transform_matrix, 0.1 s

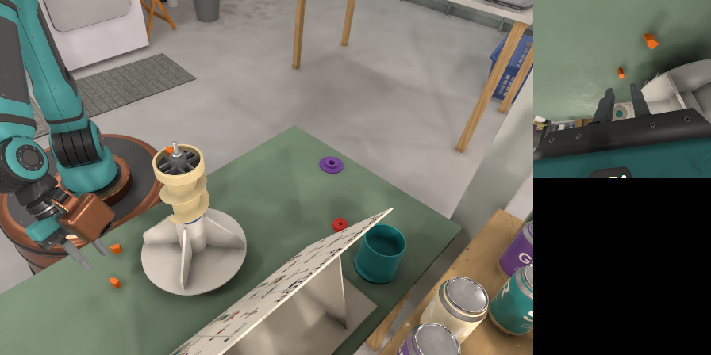R 576 -295 80, 54 3 -84, -4 100 1, 29. Base. Camera 1092 -475 724, -39 61 -69, 84 55 2
matrix: -0.840 -0.041 0.541 0.576 -0.032 0.999 0.027 -0.295 -0.541 0.006 -0.841 0.080; gripper: 0.029
base: 0.000 0.000 0.000

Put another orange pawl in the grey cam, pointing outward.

matrix: -0.840 -0.041 0.541 0.587 -0.032 0.999 0.027 -0.295 -0.541 0.006 -0.841 0.063
